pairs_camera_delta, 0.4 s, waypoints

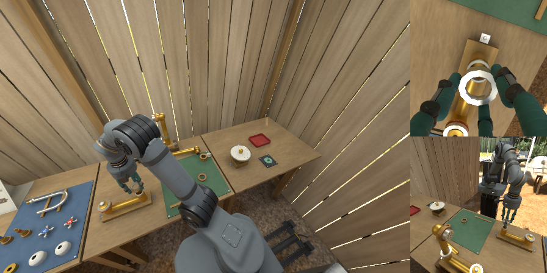R -354 255 696, -1 75 66, 99 8 -8, 51. Base. Camera 810, 0 -75 -66

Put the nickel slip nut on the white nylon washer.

position x=+1 y=+24 z=+23 rotation rx=+0.0 ry=+0.0 rz=+0.1 grip=-9 | base forward=+0 left=+0 turn_left=+0.0
